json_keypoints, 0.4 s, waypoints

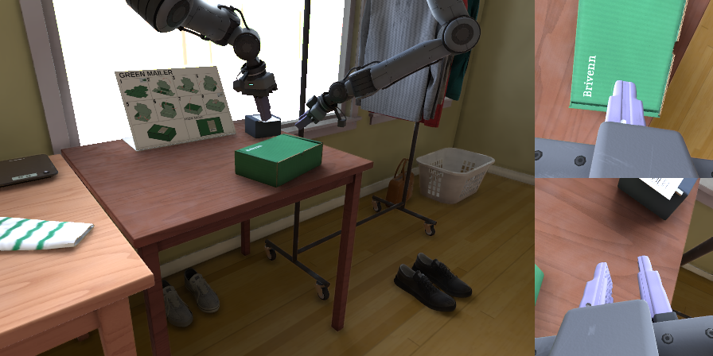R 301 -147 101, 77 2 -64, 34 -86 38, 30. L 208 129 185, -3 -31 -95, -99 -10 7, 0. Base. Camera -540 869 429, 65 -65 -39, -70 -71 1
{"right": {"points": [208.0, -149.6, 177.9, 292.1, -125.3, 92.0, 309.0, -168.2, 110.9]}, "left": {"points": [211.4, 166.9, 299.0, 197.6, 128.5, 185.7, 217.5, 130.5, 184.4]}, "base": [0.0, 0.0, 0.000]}

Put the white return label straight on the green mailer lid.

{"right": {"points": [241.8, -177.8, 126.3, 347.5, -152.6, 69.5, 363.3, -177.1, 110.0]}, "left": {"points": [211.6, 166.9, 299.0, 197.8, 128.5, 185.7, 217.6, 130.5, 184.3]}}
